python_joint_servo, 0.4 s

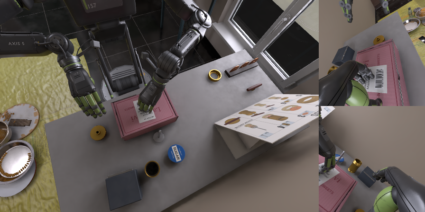R joints 91 54 -102 134 22 -70 89, 481 -147 194, 38 5 -92, 92 12 38, 96, tips 15 -13 123, 21 106 124, 4 106 125, -13 107 122, -28 104 102. L joints 63 31 -66 93 72 -66 -9, 506 45 102, -2 5 -100, -45 89 5, 52, tips 15 -14 125, 21 -79 125, 3 -84 126, -12 -80 122, -28 -81 110. Torso joints 424. Base. Camera 769 -40 721, -33 18 -92, 38 93 5
right.servo_j([1.583, 0.947, -1.780, 2.332, 0.382, -1.229, 1.546])
right.gripper.move(0.096)
right.move_thumb(0.015, -0.013, 0.123)
right.move_index(0.021, 0.106, 0.124)
right.move_middle(0.004, 0.106, 0.125)
right.move_ring(-0.013, 0.107, 0.122)
right.move_little(-0.028, 0.104, 0.102)
left.servo_j([1.101, 0.535, -1.157, 1.622, 1.253, -1.147, -0.148])
left.gripper.move(0.052)
left.move_thumb(0.015, -0.014, 0.125)
left.move_index(0.021, -0.079, 0.125)
left.move_middle(0.003, -0.084, 0.126)
left.move_ring(-0.012, -0.080, 0.122)
left.move_little(-0.028, -0.081, 0.110)
torso.move(0.424)
base.move(0.000, 0.000, 0.000)

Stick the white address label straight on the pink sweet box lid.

right.move_ring(-0.013, 0.106, 0.122)
right.move_little(-0.029, 0.104, 0.102)
left.servo_j([1.079, 0.585, -1.163, 1.770, 1.223, -1.183, -0.047])
left.gripper.move(0.050)
left.move_thumb(0.015, -0.014, 0.124)
left.move_middle(0.005, -0.079, 0.127)
left.move_ring(-0.013, -0.080, 0.121)
left.move_little(-0.028, -0.082, 0.110)
